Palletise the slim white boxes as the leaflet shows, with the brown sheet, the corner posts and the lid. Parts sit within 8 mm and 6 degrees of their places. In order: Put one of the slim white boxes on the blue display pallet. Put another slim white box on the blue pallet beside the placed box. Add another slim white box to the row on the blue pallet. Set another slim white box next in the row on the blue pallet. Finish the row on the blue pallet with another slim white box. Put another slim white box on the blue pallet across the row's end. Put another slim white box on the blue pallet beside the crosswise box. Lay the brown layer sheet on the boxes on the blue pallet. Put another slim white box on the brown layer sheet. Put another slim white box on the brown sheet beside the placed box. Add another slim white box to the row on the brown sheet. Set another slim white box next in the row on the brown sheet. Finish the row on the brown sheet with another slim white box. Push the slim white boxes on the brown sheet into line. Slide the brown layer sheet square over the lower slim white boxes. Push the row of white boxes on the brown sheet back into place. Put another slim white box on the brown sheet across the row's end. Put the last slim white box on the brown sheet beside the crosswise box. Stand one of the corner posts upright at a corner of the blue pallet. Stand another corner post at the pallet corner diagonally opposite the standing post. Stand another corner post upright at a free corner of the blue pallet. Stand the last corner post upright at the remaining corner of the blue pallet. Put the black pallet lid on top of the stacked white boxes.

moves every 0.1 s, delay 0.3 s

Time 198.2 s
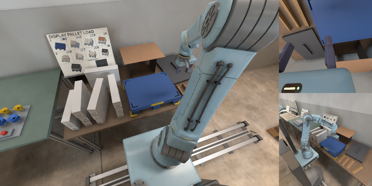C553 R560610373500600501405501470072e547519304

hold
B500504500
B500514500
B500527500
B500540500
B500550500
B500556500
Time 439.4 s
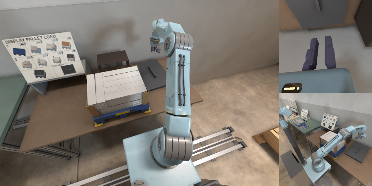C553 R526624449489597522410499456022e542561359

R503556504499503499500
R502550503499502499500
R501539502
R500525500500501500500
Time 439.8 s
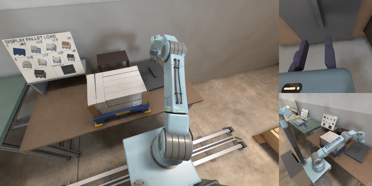C553 R528651451492598518408499461036e542574366

R500512500
R500504500
hold
hold
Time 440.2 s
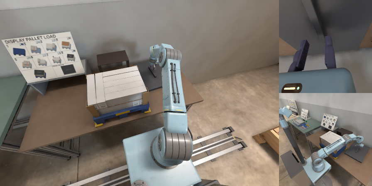C553 R528668452493598517407500463036e541584370

hold
hold
R501500500
R501501500
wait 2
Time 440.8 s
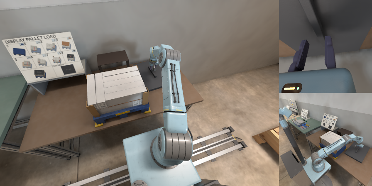C553 R528669452493598517407500464036e541585370

hold
R501513501
R501526501
R502530501
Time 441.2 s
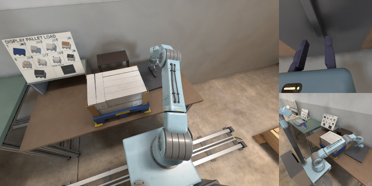C553 R529669452493598517407500464036e541585370

R503523501501500500490
R504514501
R503507501500500500466
R502500501
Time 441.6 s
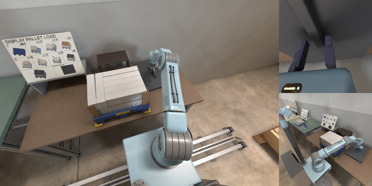C553 R529679452493598517407500463036e541591372

R502500501
hold
hold
hold
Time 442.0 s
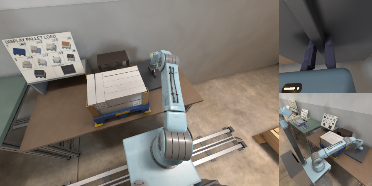C553 R530682453493598517407500463018e542594372

R501492499
R501484498
R501479498
R500480498
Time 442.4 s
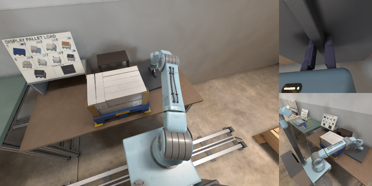C553 R531682453493598517407500463018e542594372

R500488499
hold
hold
hold
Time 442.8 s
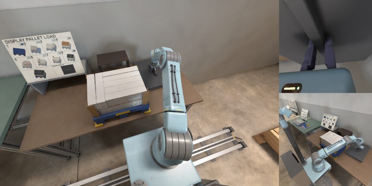C553 R531674452493598517407500463017e543589371

R500484499
R500470500
R500458500
R500456500
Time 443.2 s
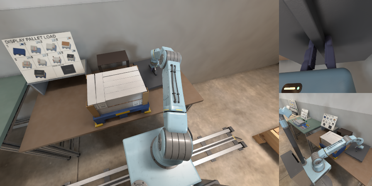C553 R531674452493598517407500463017e543588371

R500453500
R500452500
R500452500e502481493
R500452500
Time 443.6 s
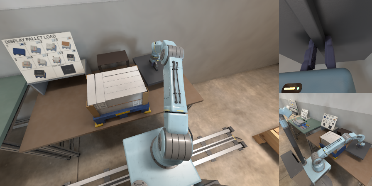C553 R531656452493598517407500463018e542579368

R501453500
R499453500
R498453498500499500500
R495455494500497500500
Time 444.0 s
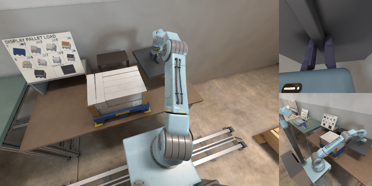C553 R531636451493598517407500463017e542570364

R488459486501493500500
R481467477501489500500
R475478471500485500500
R472487467500483500500
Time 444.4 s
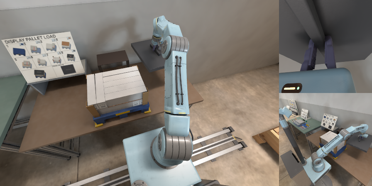C553 R530617449492598516408500460017e541564361

R471491465500483500500
R471491464500483500500
R471492464500483500500
R471493464500483500500
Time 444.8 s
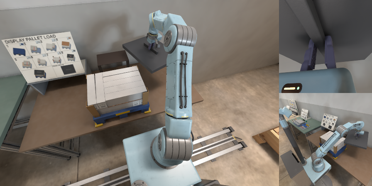C553 R519609436489598515420500440017e540550351

R471493464500483500500
R471492465499483500500
R471492465499482500500
R471492465500482500500
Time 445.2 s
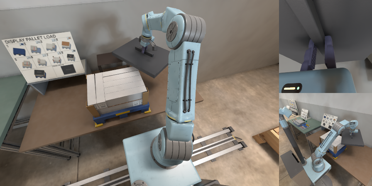C553 R506606420486598512439501421017e538539340

R471493464500483500500
R470492464500483500500
R471492465500483500500
R471493465500482500500
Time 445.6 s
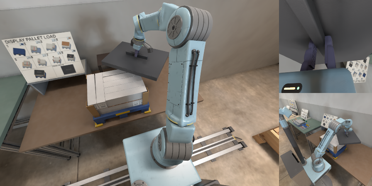C553 R493604405484598507463501407017e536533332

R471493464500482500500
R471492464500483500500
R471492465500483500500
R471494465500482500500e496496491
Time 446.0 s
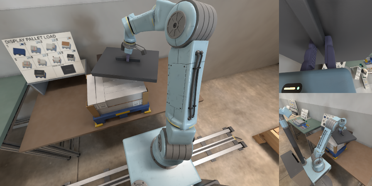C553 R482602391483598503486501401017e534528325

R473502467500483500500
R476511470500486501500
R483524479500490501500
R491534489500495500500
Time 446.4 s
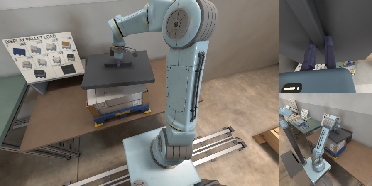C553 R468599374483599498517501401017e531525320

R498534497
R500527499
R501512500
R500503500
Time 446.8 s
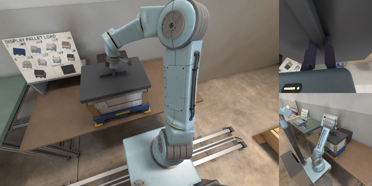C553 R462611366483598496529501404017e528527321

hold
hold
hold
R500500500
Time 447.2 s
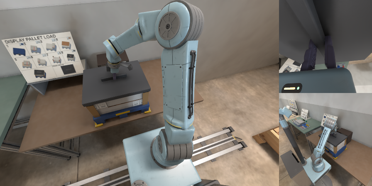C553 R462617366483598496529501404017e527529325

R500503500500499501500
R500504500
R500504500
R500504499
R500504500
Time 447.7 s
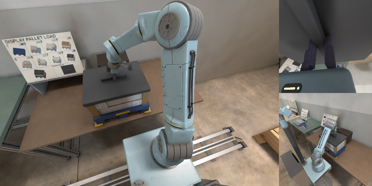C553 R462618366482598495530501405017e527529325

R501504500
R501504500
R500504500
R500504500
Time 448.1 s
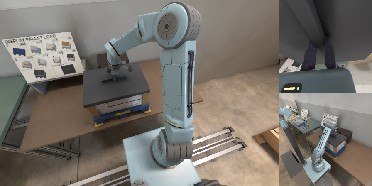C553 R461620366482598495530501405017e527530326

R500504500
R500504500
R500504500
R500504500
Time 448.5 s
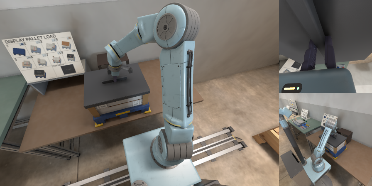C553 R462623366482598495530501405017e527530328

R500504499
R500503499
R500501500
hold
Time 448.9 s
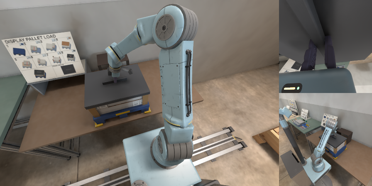C553 R461625366482598495530501405017e526531329

hold
R500502499500500500512
R501502498
hold
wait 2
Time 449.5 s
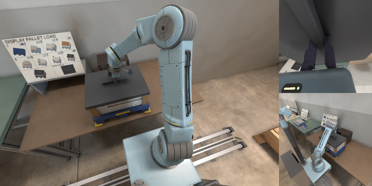C553 R461626366483598495530501405018e526531329

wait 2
R500489499500500500510
R501477497500500500540
R502464493500500500540
R503456490500500500535
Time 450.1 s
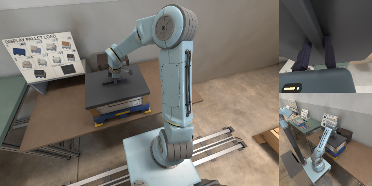C553 R462626366483598495530501405030e526531329

R503453488
R504456487
R503467490
R502478494
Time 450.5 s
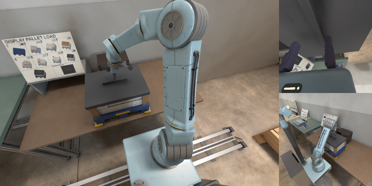C553 R462612363483598496530501405064e529526320

R500489497
hold
hold
hold
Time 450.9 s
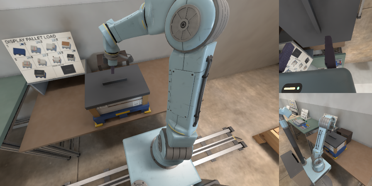C553 R464597358483598496530501405072e531521310

hold
hold
hold
hold
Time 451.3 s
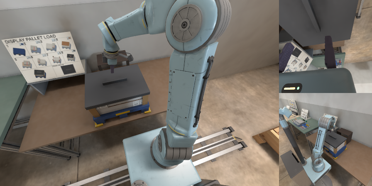C553 R464596358483598496530501405072e531521310

hold
hold
hold
hold
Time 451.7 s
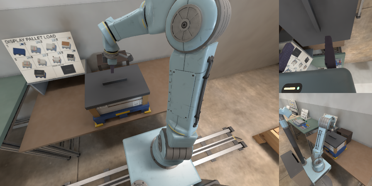C553 R464596358483598496530501405072e531521310

hold
hold
hold
hold
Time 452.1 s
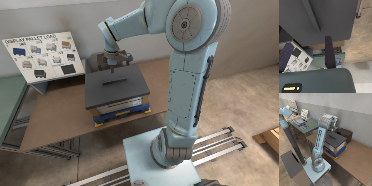C553 R464596358483598496530501405072e531521310

done
